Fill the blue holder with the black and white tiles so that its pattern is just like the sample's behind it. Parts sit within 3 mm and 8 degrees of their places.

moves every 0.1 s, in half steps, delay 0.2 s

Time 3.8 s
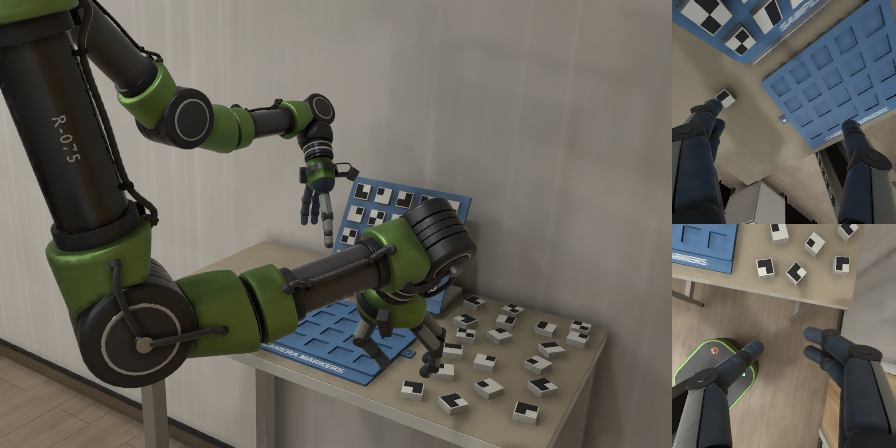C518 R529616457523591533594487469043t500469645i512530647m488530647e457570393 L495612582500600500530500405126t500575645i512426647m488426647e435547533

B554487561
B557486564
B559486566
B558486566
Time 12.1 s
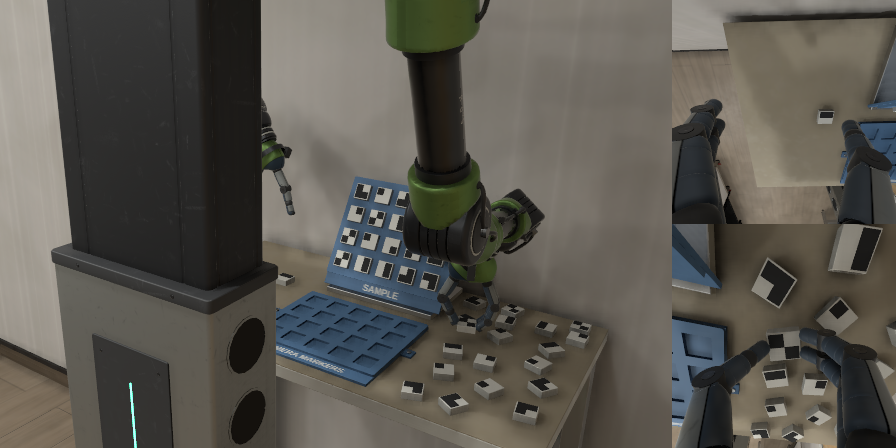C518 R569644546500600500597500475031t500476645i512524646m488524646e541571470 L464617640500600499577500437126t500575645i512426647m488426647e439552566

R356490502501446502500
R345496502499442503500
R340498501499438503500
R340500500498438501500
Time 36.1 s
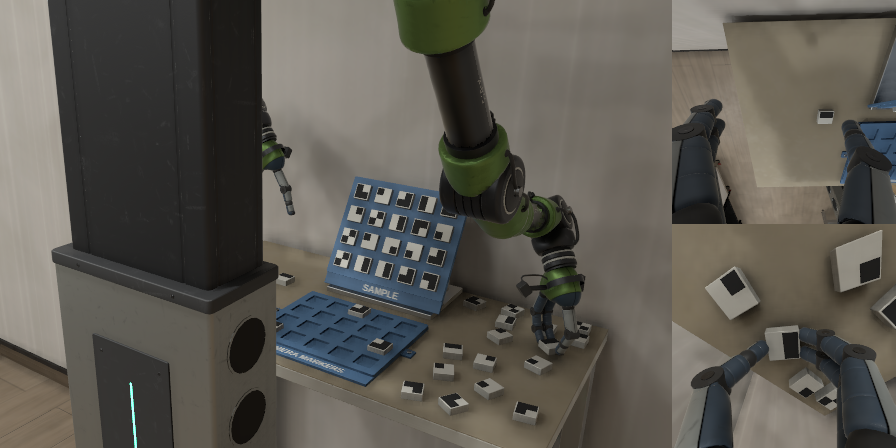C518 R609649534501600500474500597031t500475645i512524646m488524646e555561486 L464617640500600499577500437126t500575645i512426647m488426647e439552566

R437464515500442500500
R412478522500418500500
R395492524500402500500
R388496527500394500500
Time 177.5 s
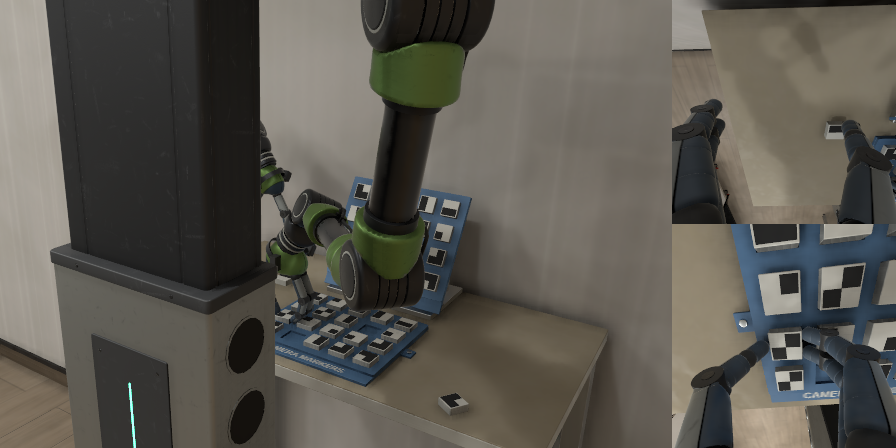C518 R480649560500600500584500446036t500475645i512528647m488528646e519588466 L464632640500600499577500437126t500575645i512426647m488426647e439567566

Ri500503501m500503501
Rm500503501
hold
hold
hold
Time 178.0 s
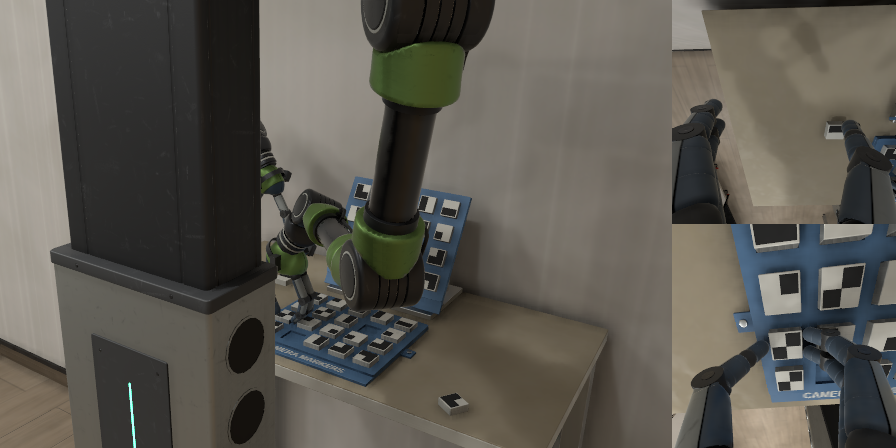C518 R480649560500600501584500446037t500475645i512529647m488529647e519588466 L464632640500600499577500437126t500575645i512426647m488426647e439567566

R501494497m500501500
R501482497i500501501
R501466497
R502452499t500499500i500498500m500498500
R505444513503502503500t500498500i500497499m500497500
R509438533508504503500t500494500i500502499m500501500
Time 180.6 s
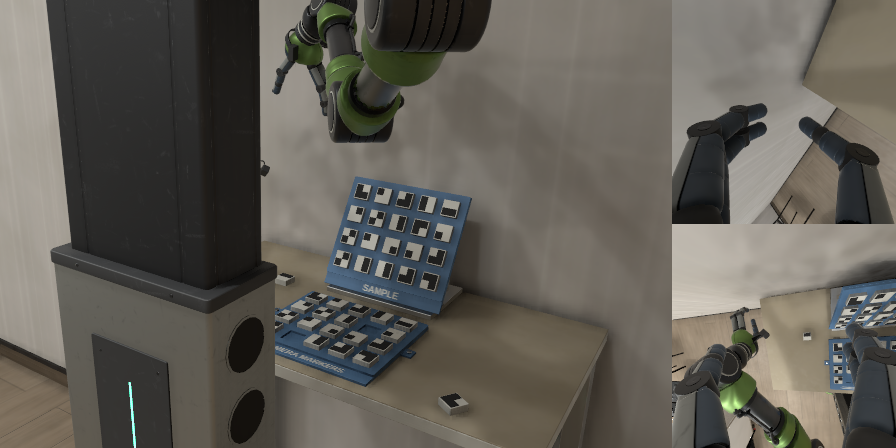C518 R484549630497596529582519446126t500425645i512574646m488574646e512542527 L451618661520574565472568432028t500521643i512476645m488476645e436577552

R487476501 L556532436498580542500
L558536431495578541500
L557542422491578541500i500499500m500499500
L554544417489578541500
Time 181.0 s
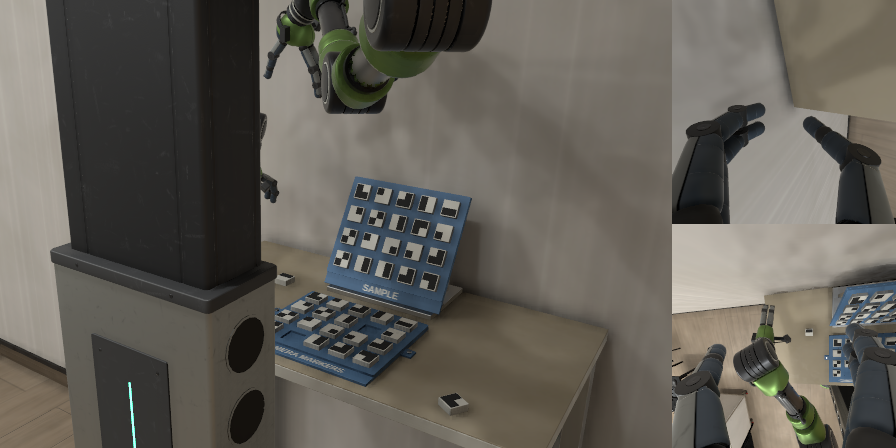C518 R480542632497596527583517447126t500425645i512574646m488574646e509531531 L460623652531579553430556457042t500530646i512471647m488471647e439580546

L550548412485578541500
L547548409483578542500
L541550405481576543500
L535548403479574543500
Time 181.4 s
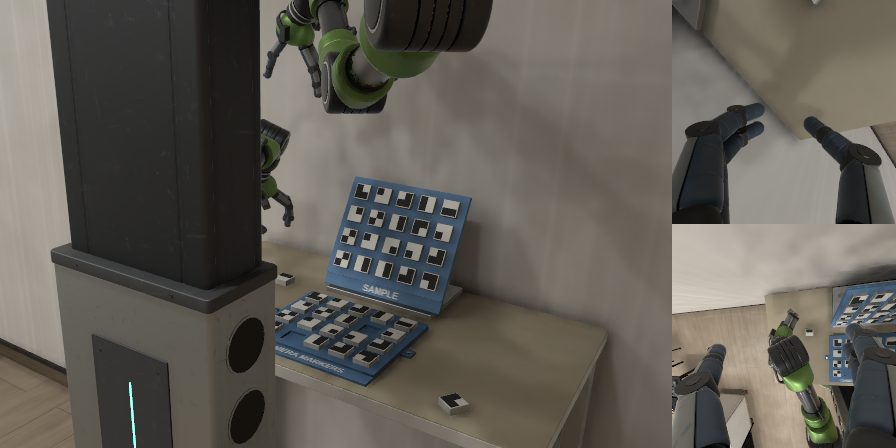C518 R479542632497596527583517447126t500425645i512574646m488574646e509531531 L469631638530589533407535492043t500531646i512470647m488470647e442583539

L528544406480570541500
L524538412479564539500
L516532424482554534500
R501498497 L511524439486544528500
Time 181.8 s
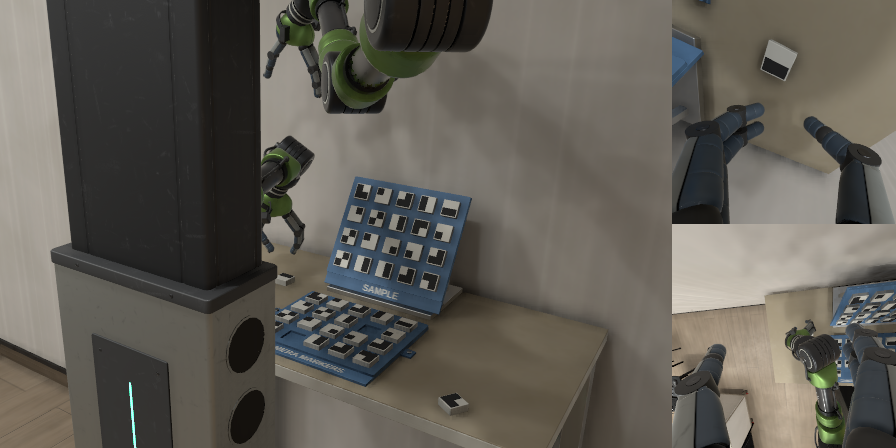C518 R479542632497596527583517447126t500425645i512574646m488574646e509531531 L474639622516598512406512531043t500531646i512470647m488470647e444586532

L506518456491532519500
L506510472495520513500
L504504483497510508500
hold
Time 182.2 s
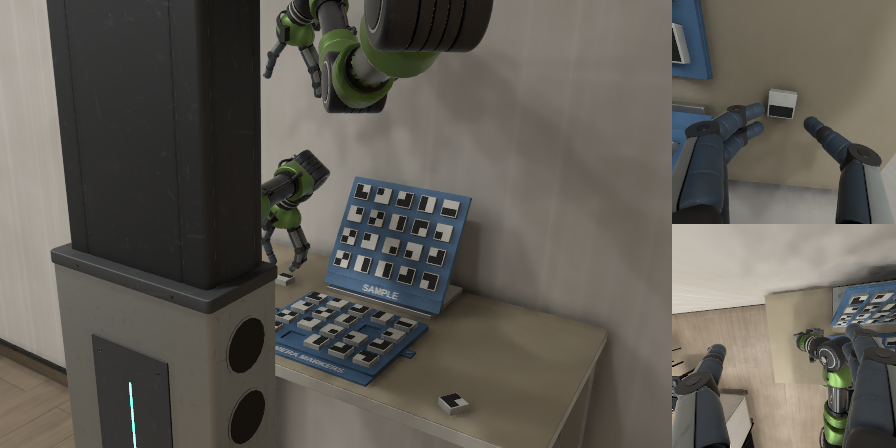C518 R480542632497596527583517447126t500425645i512574646m488574646e509531531 L476644612502600501415501553043t500531646i512470647m488470647e445587528

L500500496
hold
hold
hold
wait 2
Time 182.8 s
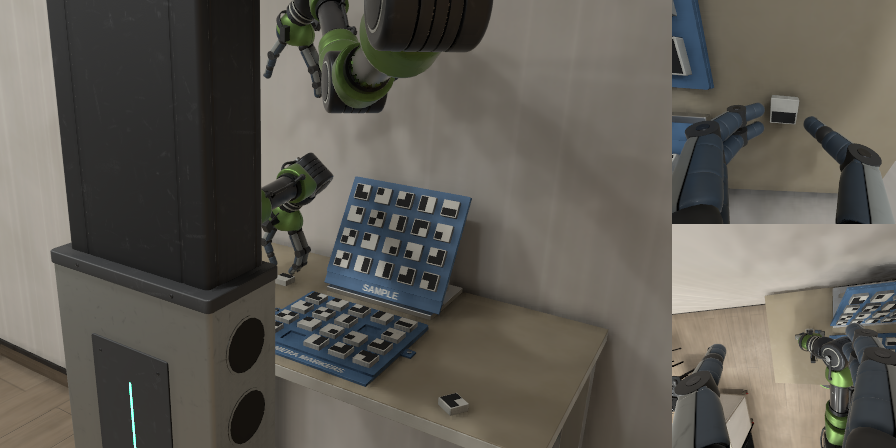C518 R480542632497596527583517447126t500425645i512574646m488574646e509530531 L476644611500600500417500555043t500531646i512470647m488470647e446587527

hold
L501514497
L501530497
L501540497
R500498496 L501534497t500495500i500504500m500504500
L499522498i500505500m500505500
Lt500495500i500505500m500505500
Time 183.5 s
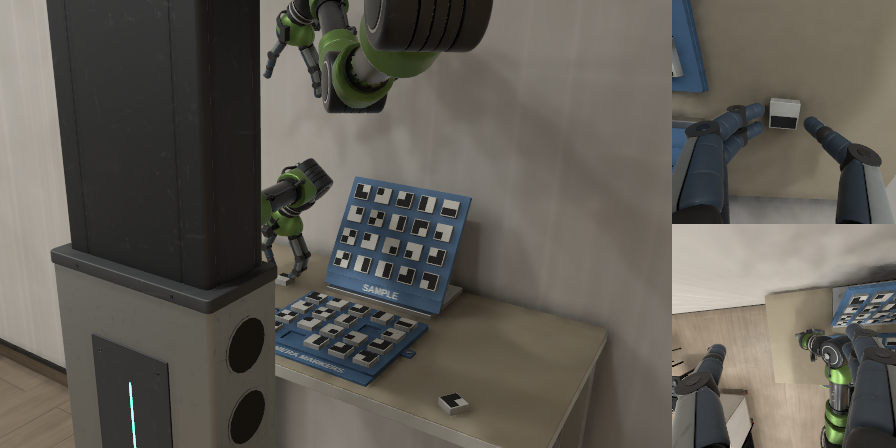C518 R480542632497596527583517447126t500425645i512574646m488574646e509530531 L476648611500600500417500555043t500531646i512470647m488470647e446587527

Lt500494500i500505500m500505500
L501498497t500497500i500505500m500505500
Lt500498499i500502499m500502499
Lt500495498i500504499m500504499
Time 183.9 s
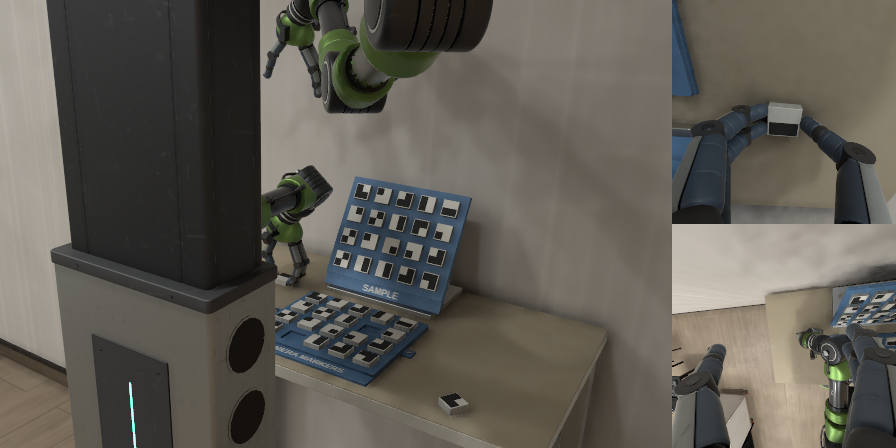C518 R479542632497596527583517447126t500425645i512574646m488574646e509531531 L476651611500600500417500555033t500526646i512476647m488476647e446587527

Lt500491497i500506498m500506498
Lt500490497
Li500507498m500507498
hold
hold
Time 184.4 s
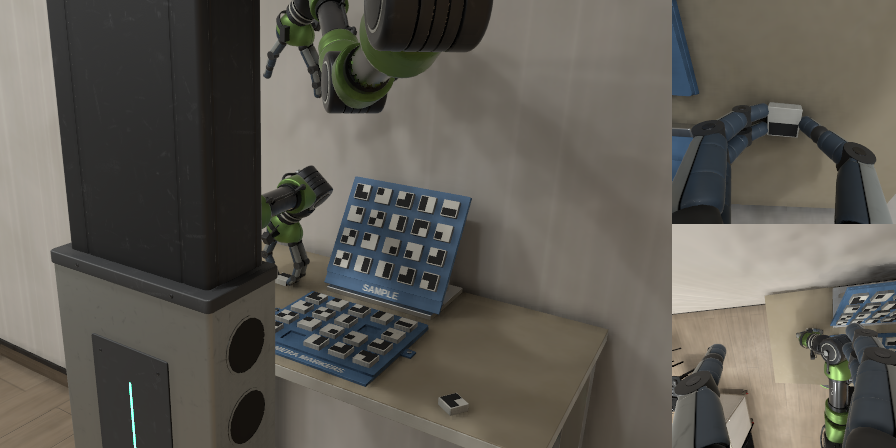C518 R479542632497596527583517447126t500425645i512574646m488574646e509531531 L476652611500600500417500555032t500524645i512476647m488476647e446587527

R502498495 L501496497
L501484497
L500470496500502500500
R500498496 L501452487500506500500
L503444471500516500500
L507450434500534500500
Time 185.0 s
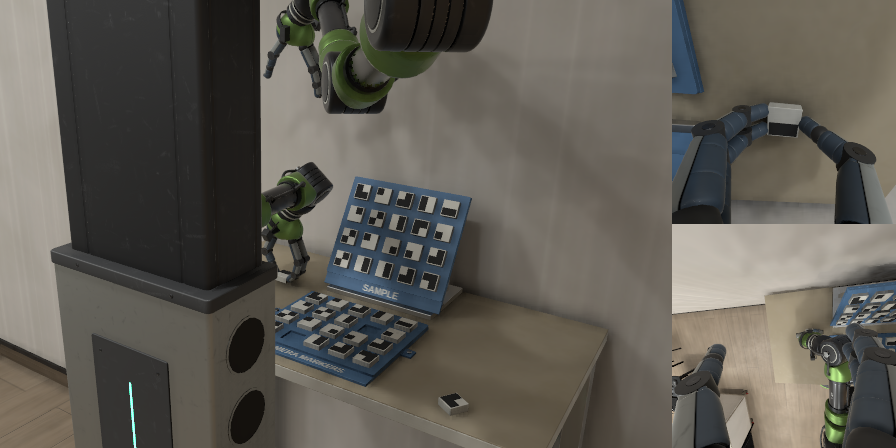C518 R480542632497596527583517447126t500425645i512574646m488574646e509531531 L476649611500600500417500555032t500524645i512476647m488476647e446587527

L512462400500552500500
L515480370500568500500
L519490358500578500500
L519496353500584500500
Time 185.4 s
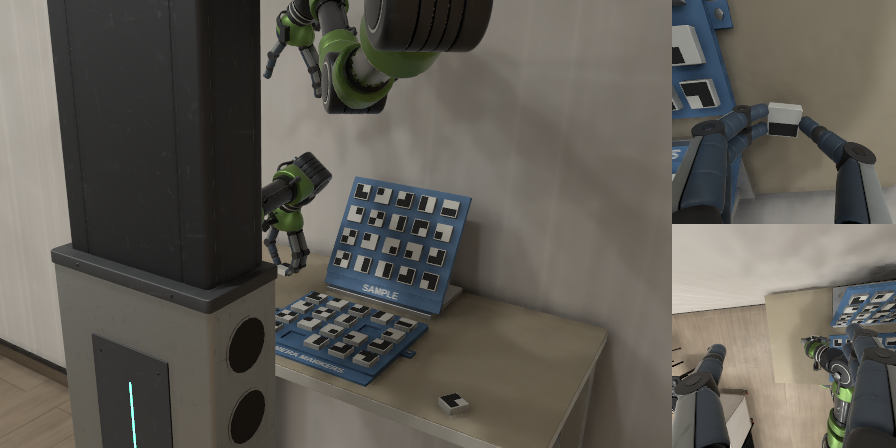C518 R480542632497596527583517447126t500425645i512574646m488574646e509531531 L477641600500600500430500571032t500524645i512476647m488476647e441589518

L519498353500586500500
L519500353499590498500
L517500354497592499500
L516502357497596499500
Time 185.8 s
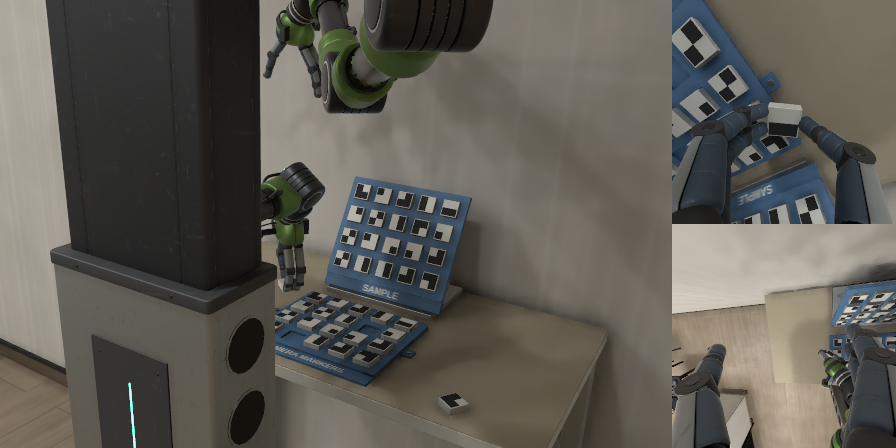C518 R479542632497596527583517447126t500425645i512574646m488574646e509531531 L480640576499600501471499596032t500524645i512476647m488476647e427591499

L517504363497594499500
L517510378499586498500
L514516399499572498500
L509520429499552498500
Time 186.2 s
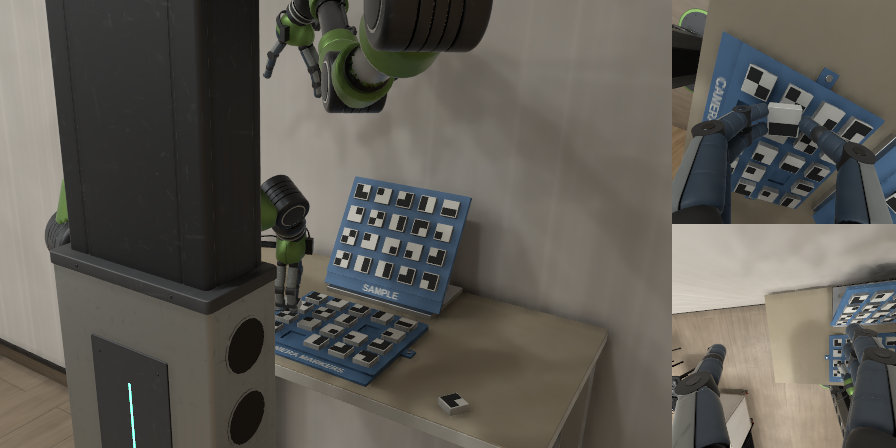C518 R479542632497596527583517447126t500425645i512574646m488574646e509530531 L483641552499600500526500597032t500524645i512476647m488476647e409587488

L508522456497532499500
L504516479497516499500
hold
hold
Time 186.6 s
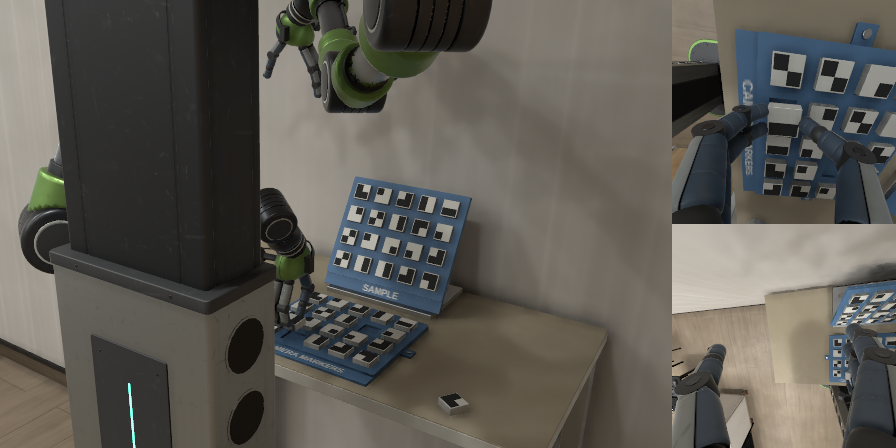C518 R479542632497596527583517447126t500425645i512574646m488574646e509530531 L484644541500600500553500585032t500524645i512476647m488476647e399584487

L500500496
hold
hold
L501510497
L501518497502498499500
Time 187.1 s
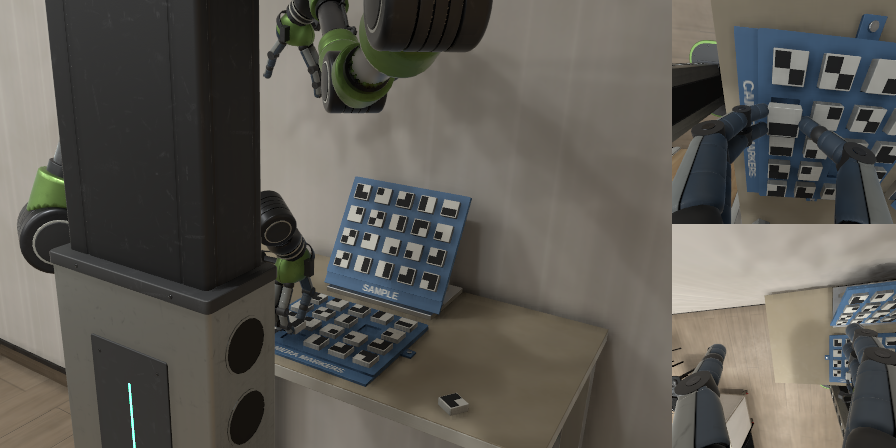C518 R479542632497596527583517447126t500425645i512574646m488574646e509531531 L485645540500600500554500584032t500524645i512476647m488476647e398584487

L501524497
L501520497
L501516497
L501510497t500494499i500505499m500506499
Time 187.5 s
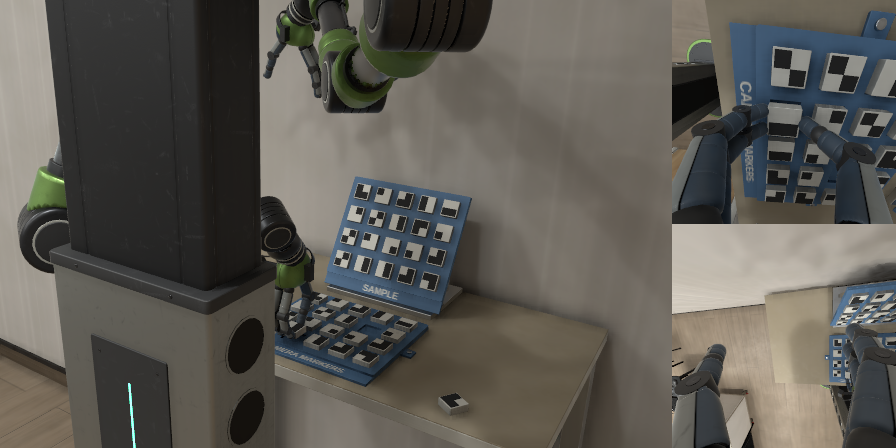C518 R480542632497596527583517447126t500425645i512574646m488574646e509531531 L485648540500600500553500585032t500524645i512476647m488476647e398584487

L501506497t500498500i500502500m500502500
Lt500501500i500499500m500499500
Lt500502500i500498500m500498500
Lt500502500i500497500m500497500
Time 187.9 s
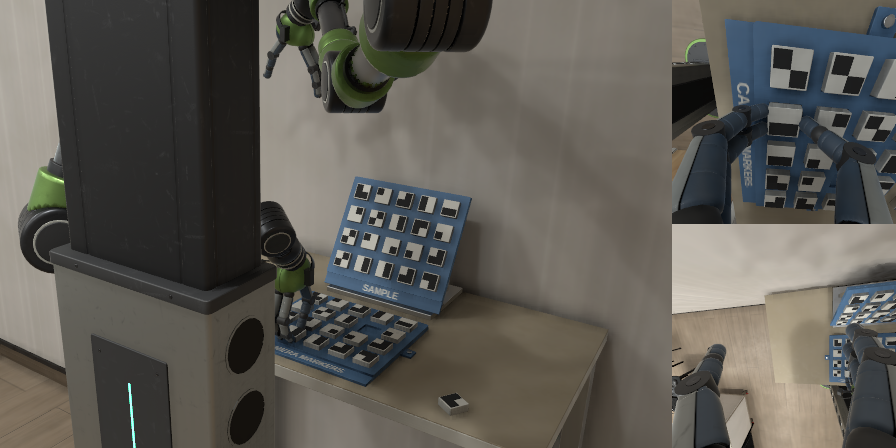C518 R479542632497596527583517447126t500425645i512574646m488574646e509530531 L485649540500600500553500585033t500525646i512476647m488476647e398584487

hold
Li500497500m500497500
hold
hold
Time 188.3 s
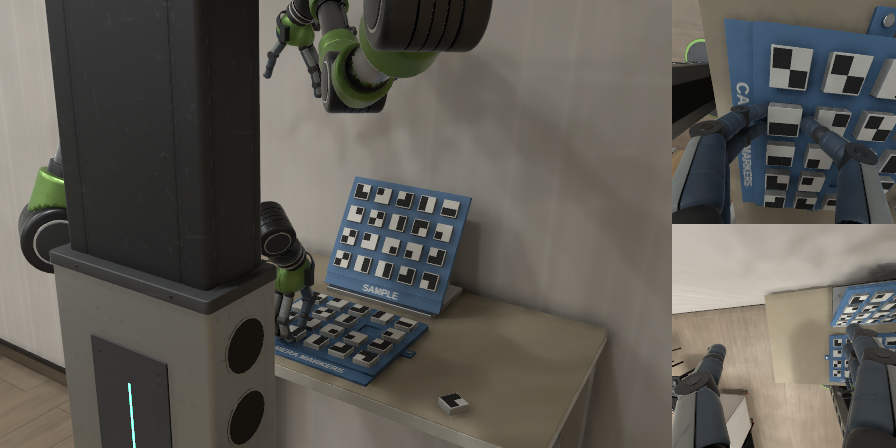C518 R480542632497596527583517447126t500425645i512574646m488574646e509531531 L485649540500600500553500585036t500527645i512474646m488474646e398584487

Lt500502499i500498500
Li500498501m500498501
hold
Lt500502500
hold
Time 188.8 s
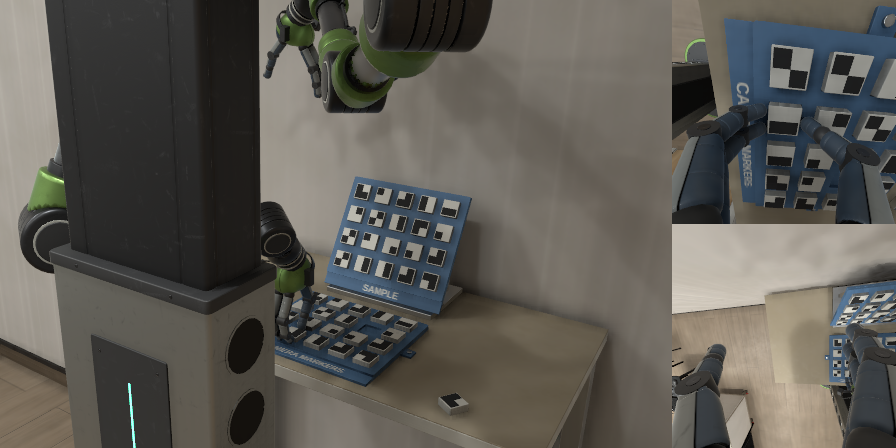C518 R479542632497596527583517447126t500425645i512574646m488574646e509531531 L485649540500600500553500585038t500527644i512473646m488473646e398584487

Lt500502501
L498498496
L498488496
L499476498
L501460497t500500501
L512452488500504500500t500499500i500501499m500501499
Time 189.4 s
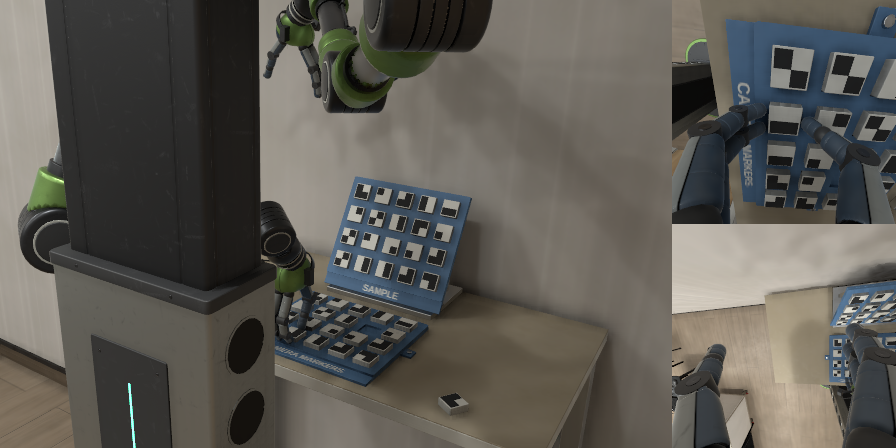C518 R479542632497596527583517447126t500425645i512574646m488574646e509531531 L485649540500600500553500585040t500529645i512472647m488472647e398584487

L530456474500512500500t500499500
L559466454500524500500t500502500i500499500m500499500
L588480431500536500500m500498500
L612490410500544500500
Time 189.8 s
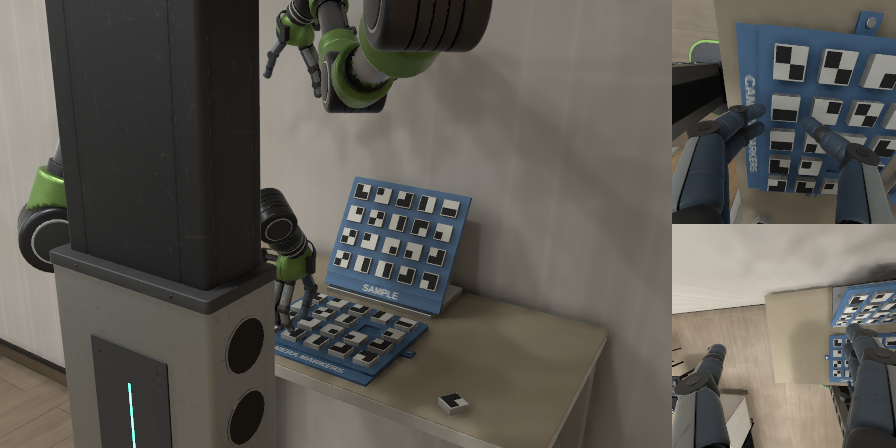C518 R479542632497596527583517447126t500425645i512574646m488574646e509530531 L486642539500600500555500583039t500528645i512472646m488472646e398584488

L625496400498544501500i500499500
L632498395498542501500
L633498393498536501500
L635498392499532498500
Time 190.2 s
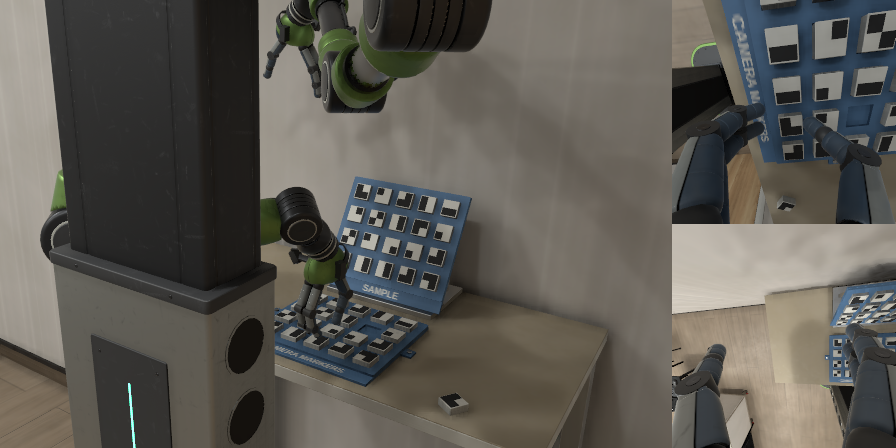C518 R479542632497596527583517447126t500425645i512574646m488574646e509530531 L503640526500600501572499569043t500531646i512471647m488471647e405587499

L633498393499528498500
L633500393497524499500
L632502395497522499500
L623506401497518499500
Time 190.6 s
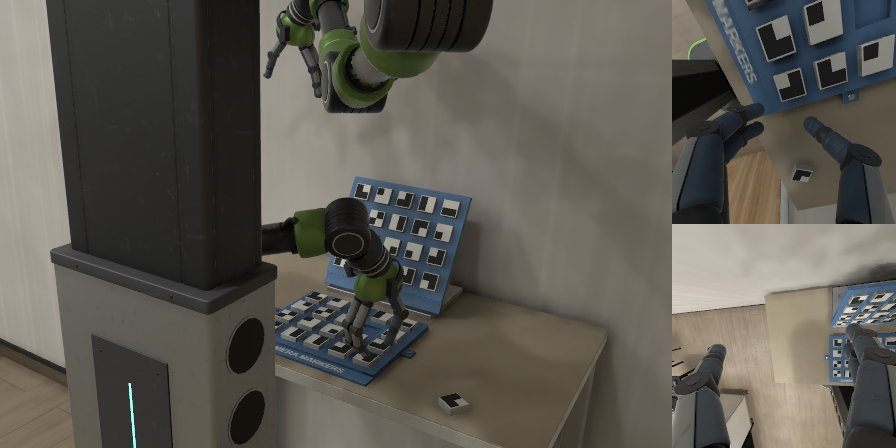C518 R480542632497596527583517447126t500425645i512574646m488574646e509531531 L525640509500600501585500553043t500531646i512471647m488470646e424591504

L609514413499514498500
L585520432
L553526456499504498500
L527522476
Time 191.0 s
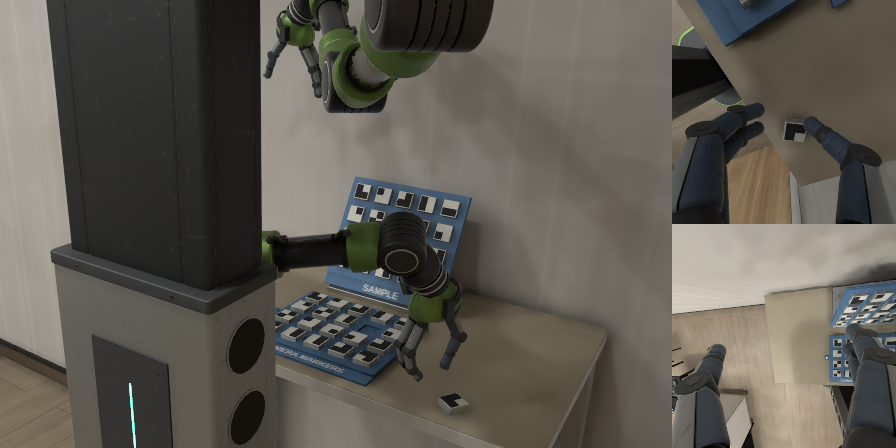C518 R480542632497596527583517447126t500425645i512574646m488574646e509530531 L546641492500600500590500543043t500531646i512471647m488470646e446590501

hold
hold
hold
hold
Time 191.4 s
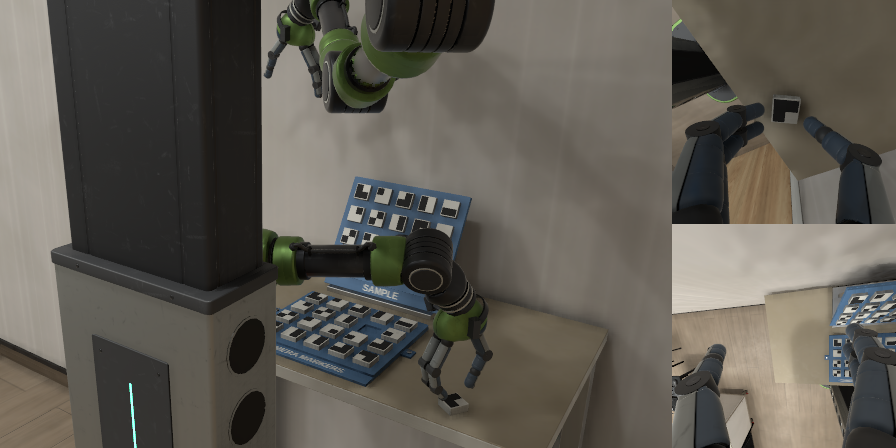C518 R480542632497596527583517447126t500425645i512574646m488574646e509530531 L553645487500600500591500542043t500531646i512471647m488470646e453588498

hold
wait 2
L502502499
hold
hold
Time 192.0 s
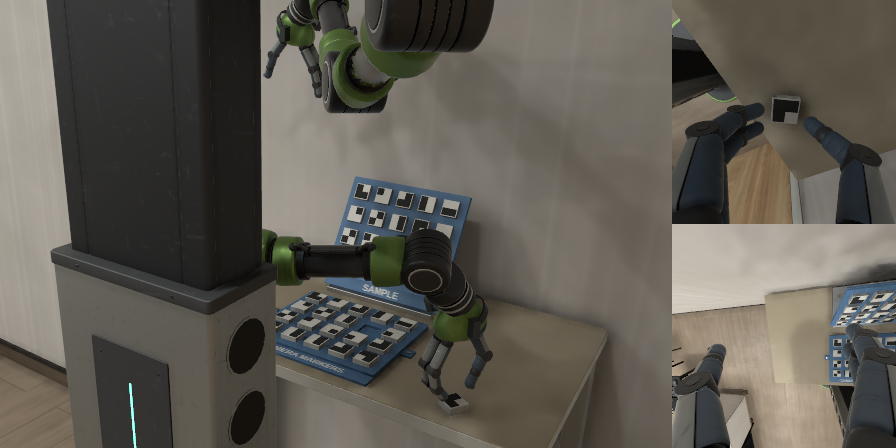C518 R480542632497596527583517447126t500425645i512574646m488574646e509530531 L553645487500600500591500542043t500531646i512471647m488470646e453589498

hold
L500514500501502502500
L500528500
L500536500
